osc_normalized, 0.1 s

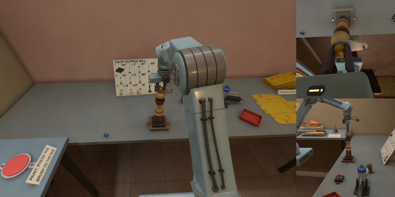R 605 73 303, 1 0 -100, 17 -98 1, 27. Camera 25 181 738, 75 -3 -66, -5 -100 0

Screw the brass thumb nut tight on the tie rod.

[-0.001, -0.003, 0.003, 0.006, -0.002, -0.038, -0.19]
